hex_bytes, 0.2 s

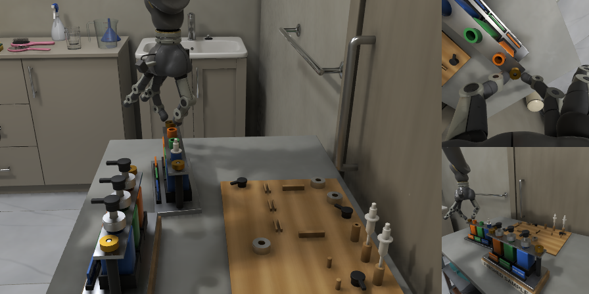R -125 395 1049, -2 100 -1, -78 -1 62, 23, tips 0 -24 176, 30 122 160, 0 22 178, -30 122 159. Camera 537, 0 42 91, 100 0 0

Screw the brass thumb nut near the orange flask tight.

7FE7FD85A7FE800867EAB8008387E78007DA8258007947D68007E680B
